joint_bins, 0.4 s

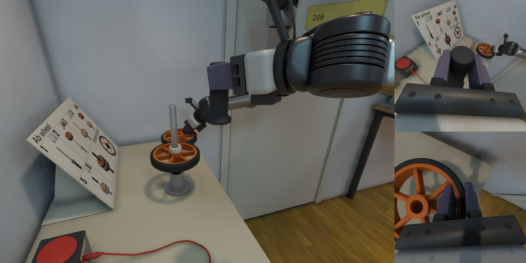R joints -9 5 10 97 -34 -74 -107, 359 -440 85, 16 -66 -74, -97 -25 0, 18. L joints 49 26 -48 79 -64 50 -66, 620 42 417, 16 -97 -19, -99 -16 0, 33. Torso joints 524. Base. Camera 879 304 475, -56 -72 -40, -79 61 -1

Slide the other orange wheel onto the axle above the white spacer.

137 145 119 175 164 95 71 0 128 128 128 128 128 128 128 0 128 128 128 128
